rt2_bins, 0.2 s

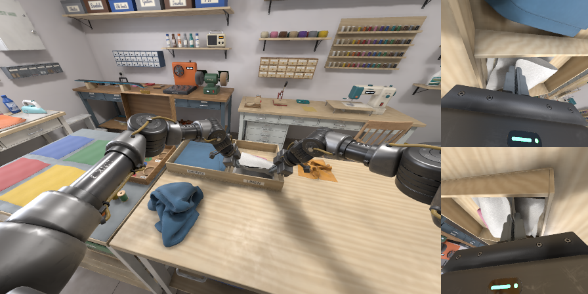R 715 -105 937, 32 38 -87, -94 -1 -34, 3. L 723 65 930, 32 -37 -87, 94 1 35, 3. Base. Camera 136 20 1449, 80 19 -57, 23 -97 0

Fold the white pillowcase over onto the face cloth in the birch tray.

0 126 128 129 128 128 128 255 127 128 128 128 128 128 255 128 128 128
